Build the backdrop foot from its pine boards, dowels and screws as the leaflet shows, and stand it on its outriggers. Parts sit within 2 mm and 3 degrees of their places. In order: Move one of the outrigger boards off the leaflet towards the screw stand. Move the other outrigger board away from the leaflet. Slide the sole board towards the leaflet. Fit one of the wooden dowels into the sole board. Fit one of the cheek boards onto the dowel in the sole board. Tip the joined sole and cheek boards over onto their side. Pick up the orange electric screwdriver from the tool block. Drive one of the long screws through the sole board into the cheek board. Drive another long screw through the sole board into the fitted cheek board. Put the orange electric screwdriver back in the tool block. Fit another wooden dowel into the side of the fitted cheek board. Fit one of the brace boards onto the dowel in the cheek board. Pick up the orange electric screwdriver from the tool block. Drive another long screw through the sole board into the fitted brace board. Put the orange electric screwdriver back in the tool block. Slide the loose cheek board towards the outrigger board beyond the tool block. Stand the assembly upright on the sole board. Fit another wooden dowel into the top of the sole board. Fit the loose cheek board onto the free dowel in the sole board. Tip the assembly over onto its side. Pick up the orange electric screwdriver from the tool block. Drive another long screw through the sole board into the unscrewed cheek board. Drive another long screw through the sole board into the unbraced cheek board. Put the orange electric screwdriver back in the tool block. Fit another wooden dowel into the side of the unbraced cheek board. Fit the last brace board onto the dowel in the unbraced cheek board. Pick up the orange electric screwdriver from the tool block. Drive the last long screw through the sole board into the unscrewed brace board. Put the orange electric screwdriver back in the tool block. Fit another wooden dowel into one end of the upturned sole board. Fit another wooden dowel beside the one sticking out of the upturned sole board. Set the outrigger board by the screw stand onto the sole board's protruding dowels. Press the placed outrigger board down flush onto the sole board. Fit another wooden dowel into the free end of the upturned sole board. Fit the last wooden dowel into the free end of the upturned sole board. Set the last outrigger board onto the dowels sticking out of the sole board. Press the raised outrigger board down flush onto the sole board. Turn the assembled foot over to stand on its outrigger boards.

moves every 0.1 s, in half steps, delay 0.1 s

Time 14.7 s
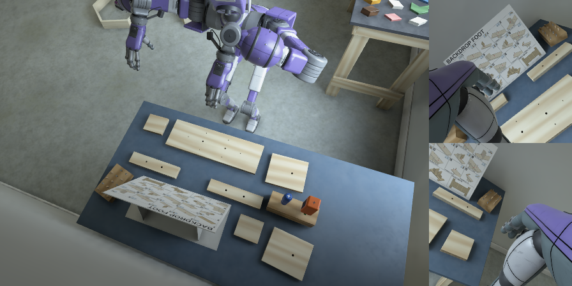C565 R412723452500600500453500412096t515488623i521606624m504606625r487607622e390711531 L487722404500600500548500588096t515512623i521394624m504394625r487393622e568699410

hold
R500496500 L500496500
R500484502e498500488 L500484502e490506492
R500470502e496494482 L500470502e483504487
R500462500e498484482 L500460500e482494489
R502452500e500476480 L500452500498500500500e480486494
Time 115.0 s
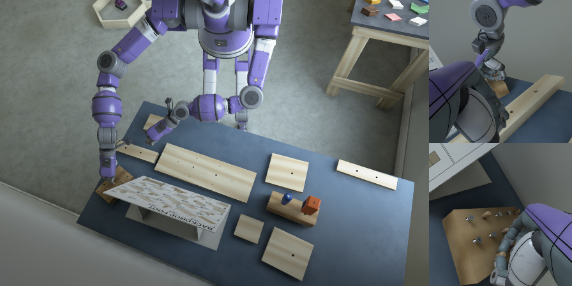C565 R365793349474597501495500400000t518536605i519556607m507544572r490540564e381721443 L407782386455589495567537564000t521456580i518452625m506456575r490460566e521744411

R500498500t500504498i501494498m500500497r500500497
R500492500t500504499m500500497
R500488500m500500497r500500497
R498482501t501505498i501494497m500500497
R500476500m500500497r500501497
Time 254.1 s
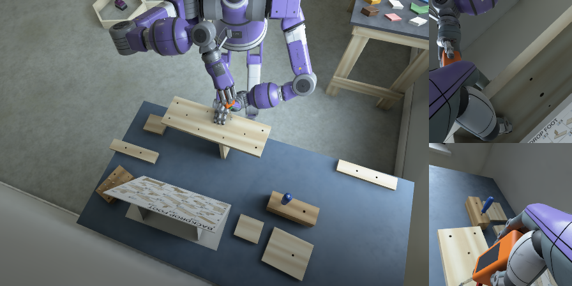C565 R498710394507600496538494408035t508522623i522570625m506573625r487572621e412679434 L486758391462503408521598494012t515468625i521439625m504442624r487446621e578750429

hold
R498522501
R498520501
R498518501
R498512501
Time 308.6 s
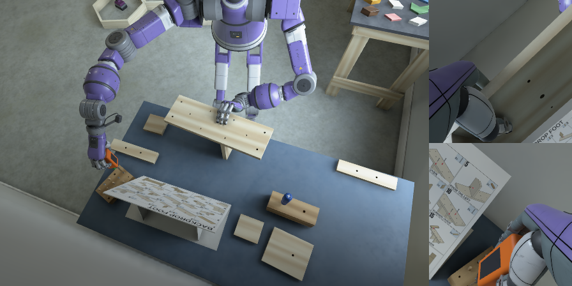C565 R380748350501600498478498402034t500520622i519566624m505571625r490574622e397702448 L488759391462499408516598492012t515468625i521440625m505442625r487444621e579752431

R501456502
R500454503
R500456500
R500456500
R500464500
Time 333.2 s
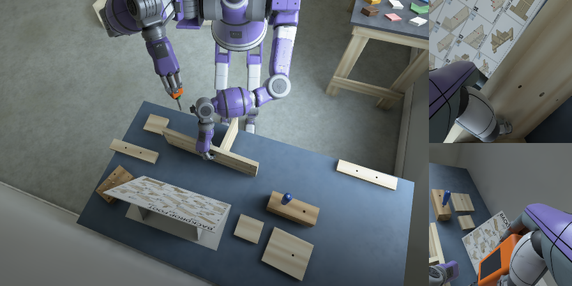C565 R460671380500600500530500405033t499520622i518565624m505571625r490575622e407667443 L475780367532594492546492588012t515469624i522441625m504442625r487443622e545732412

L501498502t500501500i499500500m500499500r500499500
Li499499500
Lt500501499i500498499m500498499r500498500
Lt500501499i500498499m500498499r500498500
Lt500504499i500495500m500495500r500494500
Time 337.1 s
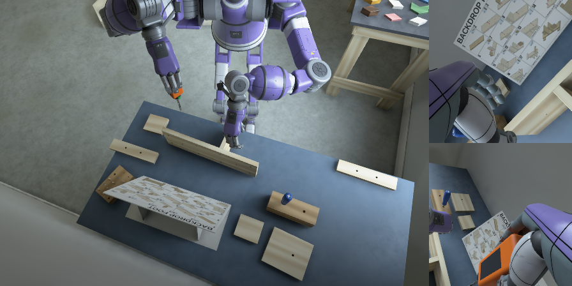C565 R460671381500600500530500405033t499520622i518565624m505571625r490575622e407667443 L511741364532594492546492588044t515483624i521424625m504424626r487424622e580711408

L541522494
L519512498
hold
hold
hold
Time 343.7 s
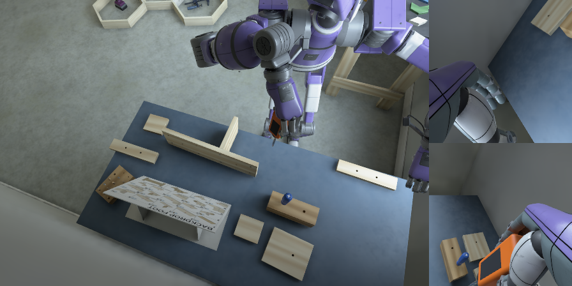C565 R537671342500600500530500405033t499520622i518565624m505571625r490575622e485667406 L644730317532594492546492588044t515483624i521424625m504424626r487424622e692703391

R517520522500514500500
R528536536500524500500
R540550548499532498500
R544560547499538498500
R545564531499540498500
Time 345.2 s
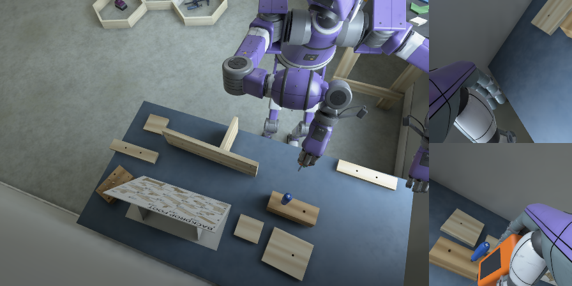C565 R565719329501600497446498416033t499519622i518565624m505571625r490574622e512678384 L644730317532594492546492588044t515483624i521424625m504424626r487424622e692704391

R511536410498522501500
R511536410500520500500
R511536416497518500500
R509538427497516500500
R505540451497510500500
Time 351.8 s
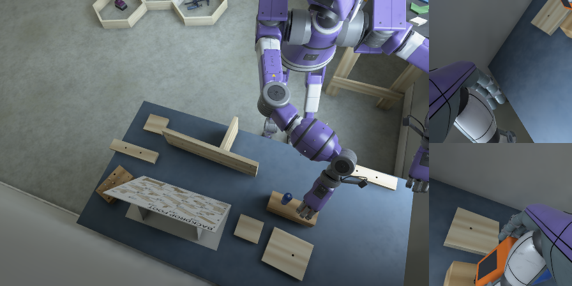C565 R569752301501600495431497428069t515505624i521589625m504589625r488590621e535698377 L644730317532594492546492588044t515483624i521424625m504424626r487424622e692704391

R501432504e496454501
R498430504
R500438503
R500458503
R500476500
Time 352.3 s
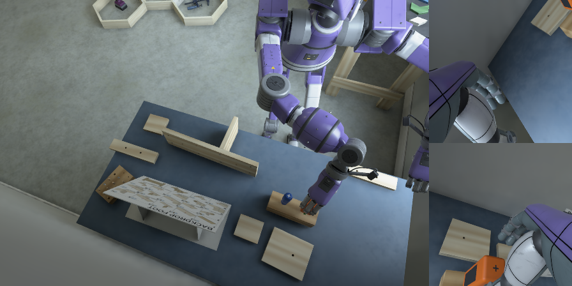C565 R569737301501600495431497428069t515505624i521589625m504589625r488590621e534689378 L644730318532594492546492588044t515483624i521424625m504424626r487424622e692703391

hold
hold
hold
hold
L500486500
L500470500
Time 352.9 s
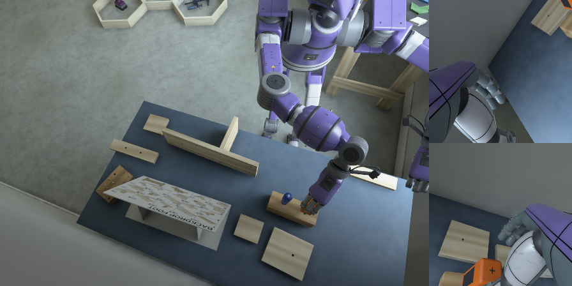C565 R569735301501600495431497428069t515505624i521589625m504589625r488590621e534688378 L644729318532594492546491588044t515483624i521424625m504424626r487424622e692703391

L500450500
L500438500
L500446500
L498462501
L500484500
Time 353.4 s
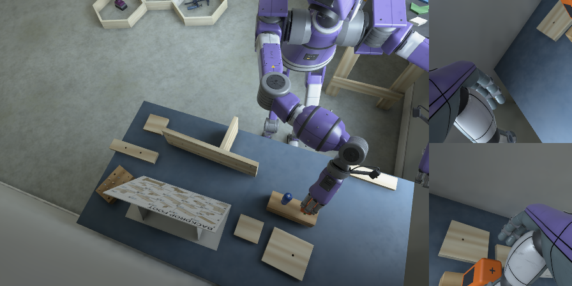C565 R569735301501600495431497428069t515505624i521589625m504589625r488590621e534688378 L644716318532594492546492588044t515483624i521424625m504424626r487424622e690699389

hold
L500500500
hold
R500498500
R500486500
R500470500
R500450500
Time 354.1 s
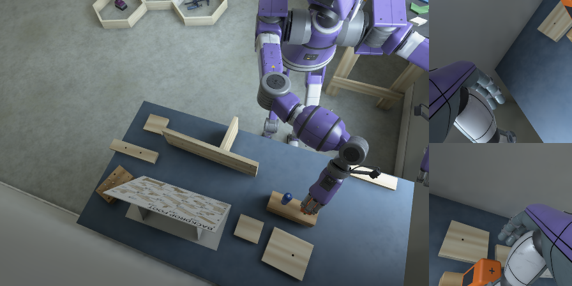C565 R569733301501600495431497428069t515505624i521589625m504589625r488590621e534687378 L644715318532594492546492588044t515483624i521424625m504424626r487424622e690698388

R501438502
R501446502
R500464500
R500482500
hold
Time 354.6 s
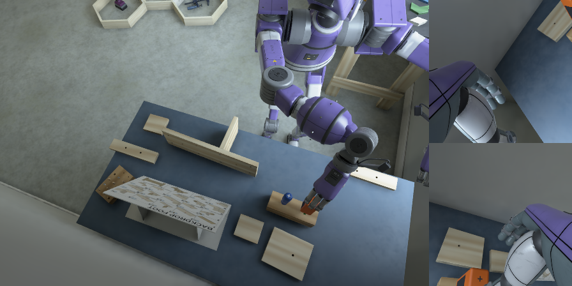C565 R569720302501600495431497428069t515505624i521589625m504589625r488590621e535681379 L644715318532594492546492588044t515483624i521424625m504424626r487424622e690698388

hold
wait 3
B501498497
B503494491
B506489484
B508485478
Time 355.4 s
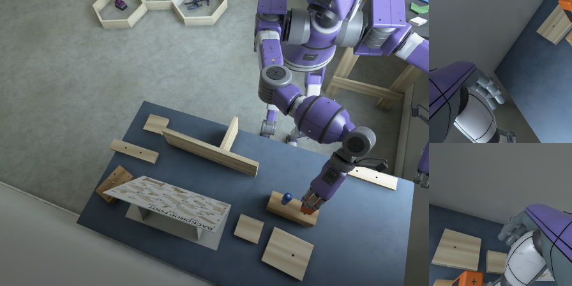C565 R565719302501600495429497429069t515505624i521589625m504589625r488590621e533681379 L640715316532594492548492587044t515483624i521424625m504424626r487424622e688698387

L496500498 B510482472
B511478466
B513475461
B514471456
R496502499 B516469453
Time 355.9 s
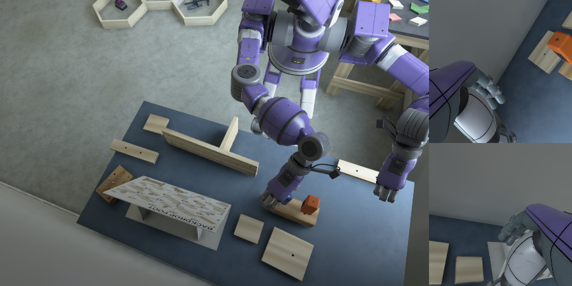C565 R526720302500600495420497440069t515505624i521589625m504589625r488590621e505681383 L603715305530594487560492580044t515483624i521424625m504424626r487424622e659698368

B517467450
B517464446
B518463445
B519462442
B519462441
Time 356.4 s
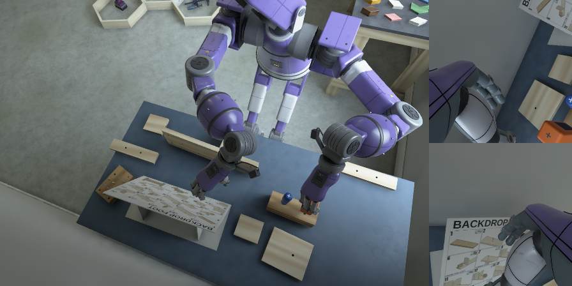C565 R472720312500600495409497458069t515505624i521589625m504589625r488590621e469681396 L548715300527594481575491566044t515483624i521424625m504424626r487424622e616698349

B518461441
B518462443
B518463445
B517465447
B517467449
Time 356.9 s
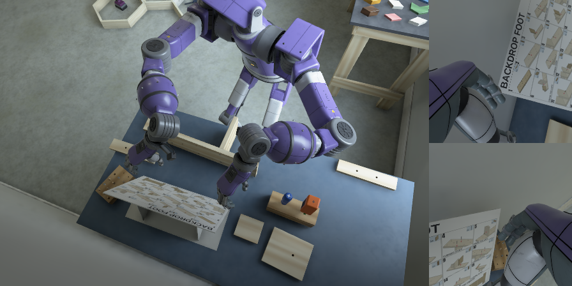C565 R424720333499600495403498477069t515505624i521589625m504589625r488590621e440681413 L496715305523594476587491549044t515483624i521424625m504424626r487424622e577698341

B516469453
B514471456
B513475461
B511479467
B509482473
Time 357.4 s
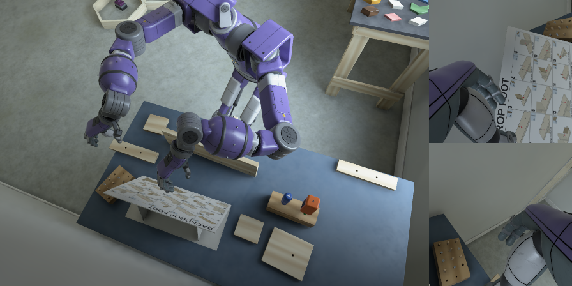C565 R384720359498600495400498495069t515505624i521589625m504589625r488590621e413681438 L450715319518594472594491533044t515483624i521424625m504424626r487424622e532698340

B507486479
B505490484
B503494490
hold
hold
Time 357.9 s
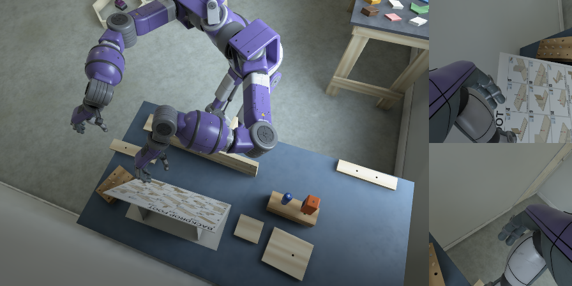C565 R374720368498600495400498500069t515505624i521589625m504589625r488590621e406681446 L437715325517594471596491528044t515483624i521424625m504424626r487424622e520698341

hold
Lt500501501i500497501m500501499
Lt500508502i499489502m500514492r500508497
Lt500519501i496479501m501529474r501527482
Lt500524499i495476498m502529462r502535462
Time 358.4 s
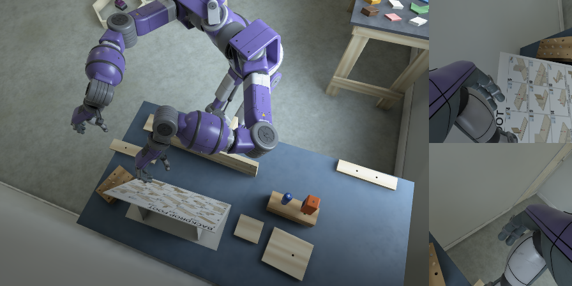C565 R374720368497600496400497500069t515505624i521589625m504589625r488590621e407681446 L438715325517594471596492528049t515488626i520416627m504433620r487429620e520698341

Lt500520497i496483496m502516460r503524455
Lm501505479r502510467
Lm501502492
Lm500500496r500501493
Lr500499495
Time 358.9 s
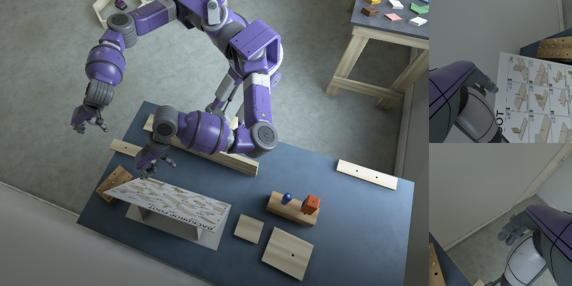C565 R374720368497600496400497500069t515505624i521589625m504589625r488590621e406681446 L438715325517594471596492528069t515512623i516397625m506457577r490461569e520698341

hold
hold
hold
R491496513
R479490528
R465482549
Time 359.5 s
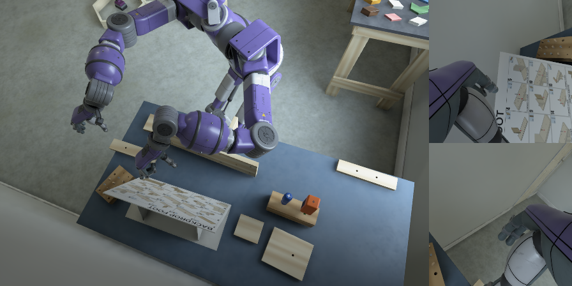C565 R373719370497600496400497500069t515505624i521589625m504589625r488590621e404680449 L438715325517594471596492528070t515512623i516397625m506456575r490460566e520698341

R453474565
R444472574
R441470580e460484574
R441470578e470482575
R441470578
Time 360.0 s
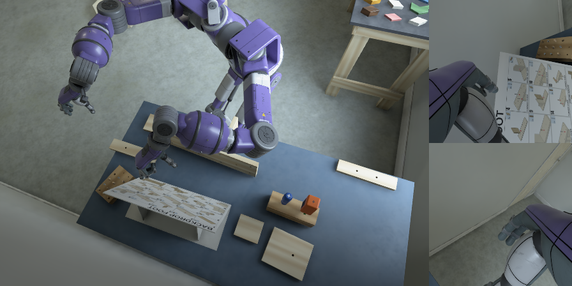C565 R360713387497600495400497500069t515505624i521589625m504589625r488590621e395678464 L438715325517594471596492528070t515512623i516397625m506456575r490460566e520698341

R443474578
R448470571
R460480554
R474488535
R488494517
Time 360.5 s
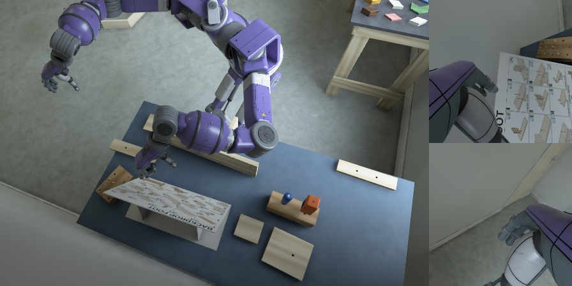C565 R346705406497600495400497500069t515505624i521589625m504589625r488590621e390676480 L438715325517594471596492528070t515512623i516397625m506456575r490460566e520698341

hold
hold
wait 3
R498502500
hold
hold
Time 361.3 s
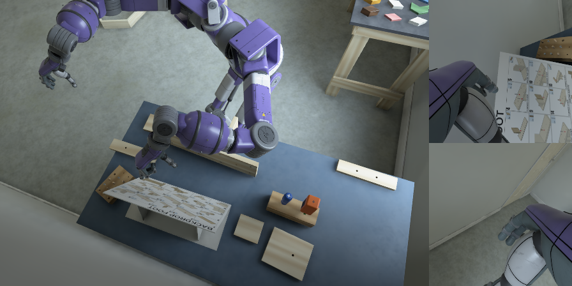C565 R345705409497600496400497500069t515505624i521589625m504589625r488590621e389676482 L438715325517594471596492528070t515512623i516397625m506456575r490460566e520698341

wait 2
L500498500t500498501i499501500
L496486502500498500500t500490501i499506501
L486474503500496502500t500485501i499511501
L465468508500494504500i500508500
L444466512502490504500
L422480516502488504500t500498497i500506491
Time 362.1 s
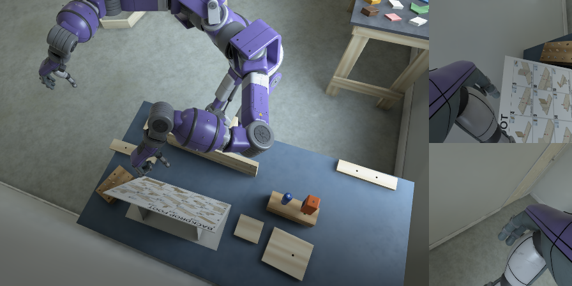C565 R345705408497600496400497500069t515505624i521589625m504589625r488590621e389676482 L434710326516595472595493531050t515498626i515409627m506456575r490460566e515696341

L405492520502488504500t500494493i500509487
L401498522500490504500t501489484i501510483
L403500522500490504500t501490485i502510489
L403500522499490506500t501491489i502510495
L399500521499490506500t501489496i501510499
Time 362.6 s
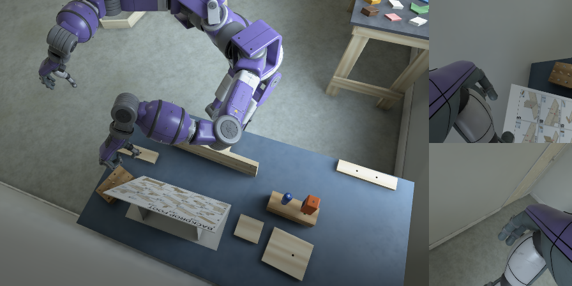C565 R345705408497600496400497500069t515505624i521589625m504589625r488590621e389676482 L407707332516596476591496542029t516484609i516424608m506456575r490460566e486692349

L401502522499490506500t501488498i501511500
L405506520499492506500t501490499i501505500
L422524518500494504500i501504500
L444546512500494504500t500497500
L469574505t499505500i500503499m500500499e485530508
